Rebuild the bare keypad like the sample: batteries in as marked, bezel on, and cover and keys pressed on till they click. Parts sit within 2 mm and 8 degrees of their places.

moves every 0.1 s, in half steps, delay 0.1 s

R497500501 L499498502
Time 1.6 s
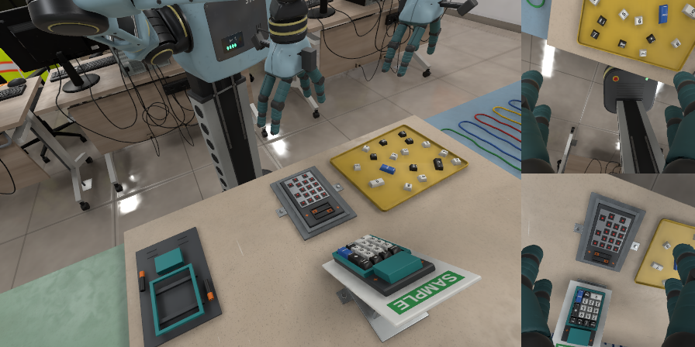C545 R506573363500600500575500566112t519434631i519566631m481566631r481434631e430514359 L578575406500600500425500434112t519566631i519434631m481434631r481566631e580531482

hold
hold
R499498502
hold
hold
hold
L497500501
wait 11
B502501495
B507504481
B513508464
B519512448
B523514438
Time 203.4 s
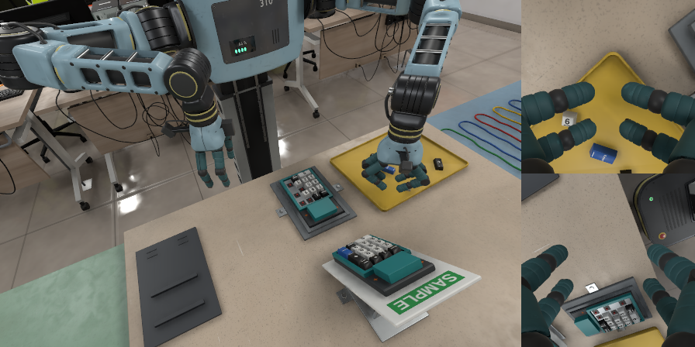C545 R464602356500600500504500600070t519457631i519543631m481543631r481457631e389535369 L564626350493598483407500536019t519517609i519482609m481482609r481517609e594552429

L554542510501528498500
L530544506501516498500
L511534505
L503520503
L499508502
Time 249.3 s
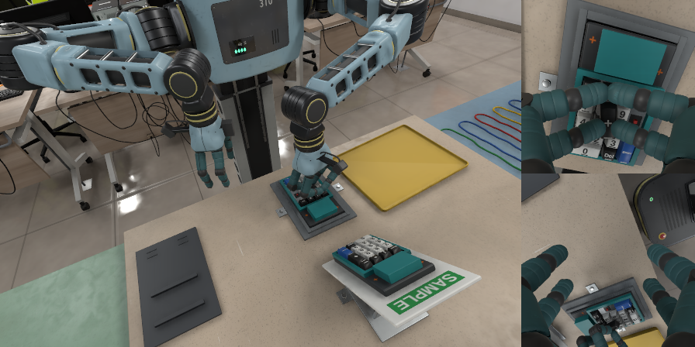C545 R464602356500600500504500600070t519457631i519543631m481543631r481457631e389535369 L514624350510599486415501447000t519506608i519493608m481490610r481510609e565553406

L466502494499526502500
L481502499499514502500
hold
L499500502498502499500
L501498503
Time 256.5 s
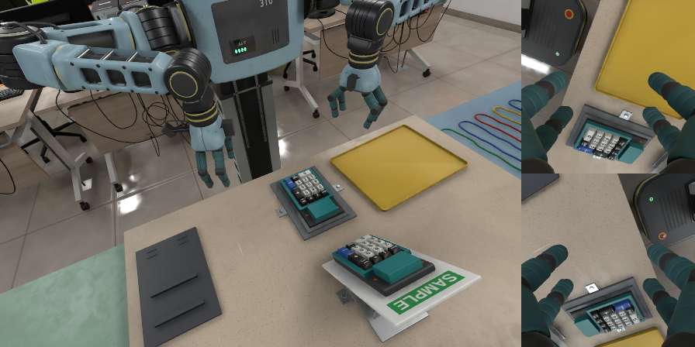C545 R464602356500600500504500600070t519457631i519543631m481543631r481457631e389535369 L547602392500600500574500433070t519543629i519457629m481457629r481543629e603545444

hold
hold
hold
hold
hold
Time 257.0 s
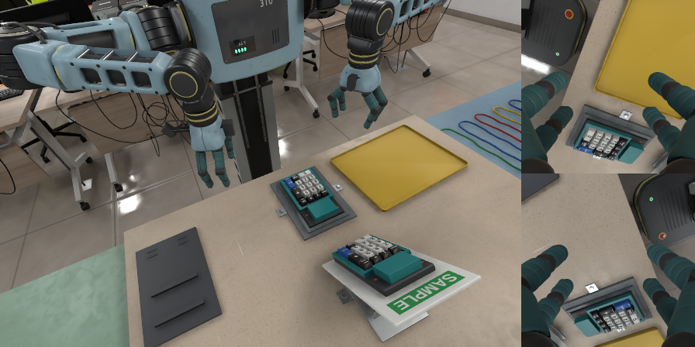C545 R464602356500600500504500600070t519457631i519543631m481543631r481457631e389535369 L547602392500600500574500433070t519543629i519457629m481457629r481543629e603545444

done
